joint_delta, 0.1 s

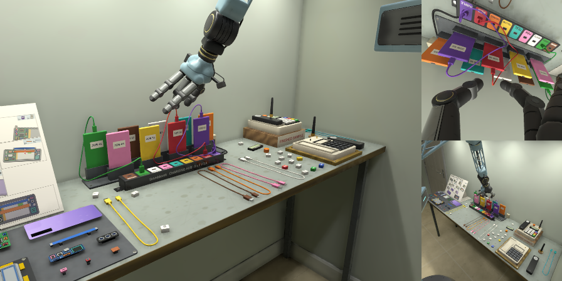R joints -35 55 10 97 26 -3 -129, 658 590 1050, 33 42 -84, -79 62 0, 35, tips 0 -30 176, 30 127 155, 0 28 178, -30 128 153. Torso joints 769. Base. Camera -398 589 1231, 95 -9 -29, -9 -100 0

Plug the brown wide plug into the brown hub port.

R501484499514498504504501t500500500m500500500r500500500 B500500500
